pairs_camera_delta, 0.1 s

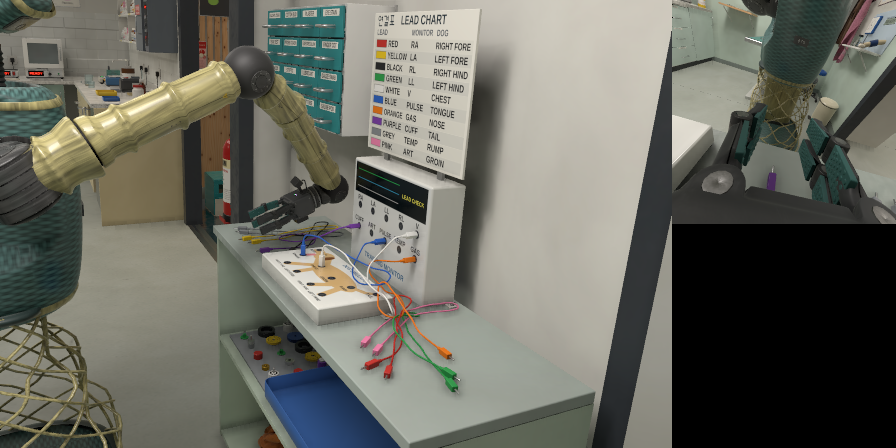R -205 -9 1647, -86 40 -33, -45 -27 85, 54. Base. Camera 1328, 4 -96 -29

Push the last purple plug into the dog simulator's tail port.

position x=+20 y=+18 z=+26 rotation rx=+0.0 ry=+1.0 rz=+0.3 | base forward=+0 left=+0 turn_left=+0.0
